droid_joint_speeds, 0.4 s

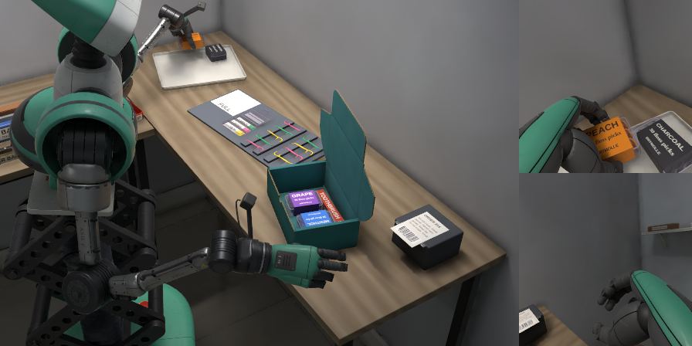R joints 0 21 35 123 42 -48 34, 516 -434 194, 74 35 -58, 63 -66 40, 24, tips 15 27 124, 24 66 125, 6 66 125, -10 41 66, -21 39 59. L joints 4 37 57 83 4 -65 53, 298 816 74, 32 21 -92, 14 -97 -17, 53, tips 15 -12 124, 24 -79 126, 6 -80 125, -10 -41 57, -22 -41 51. Torso joints 223. Base. Camera 250 -1339 1120, 11 79 -61, 99 -13 0

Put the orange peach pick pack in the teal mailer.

[0.00, 0.00, 0.00, 0.00, 0.00, 0.00, 0.00, 0.75, 0.000, 0.000, 0.000, 0.000, 0.000, 0.000, 0.000, 0.000, 0.000, 0.000, 0.000, 0.000, 0.000, 0.000, 0.000, -0.15, -0.28, -0.19, 0.71, 0.07, -0.33, -0.03, 0.60, 0.004, -0.002, 0.000, 0.000, 0.000, 0.000, 0.000, 0.000, 0.000, 0.001, -0.004, -0.002, 0.000, 0.000, 0.000, 0.001, 0.000, 0.000, 0.000]
